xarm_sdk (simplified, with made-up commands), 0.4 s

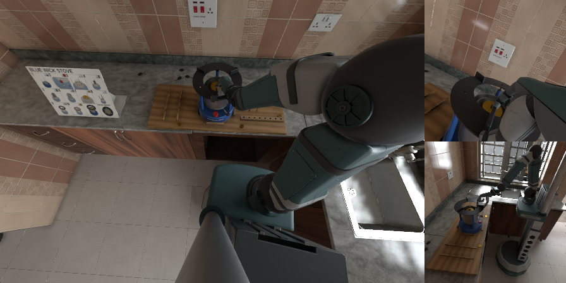R 471 260 296, 19 41 -89, 96 13 26, 30, tips 13 16 124, 15 77 125, 7 45 63. Base. Head 12 67. Camera -3 185 831, 38 8 -92, 20 -98 0
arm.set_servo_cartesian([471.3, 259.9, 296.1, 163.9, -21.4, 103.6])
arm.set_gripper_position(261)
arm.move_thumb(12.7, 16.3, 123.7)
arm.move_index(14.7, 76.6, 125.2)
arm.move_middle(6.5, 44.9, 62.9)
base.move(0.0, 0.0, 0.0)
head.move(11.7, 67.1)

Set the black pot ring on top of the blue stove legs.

arm.set_servo_cartesian([471.9, 259.4, 284.3, 163.0, -21.8, 103.9])
arm.set_gripper_position(125)
arm.move_thumb(13.4, 40.3, 118.8)
arm.move_index(18.2, 51.7, 119.1)
arm.move_middle(6.5, 45.0, 62.8)
base.move(0.1, 0.0, 0.0)
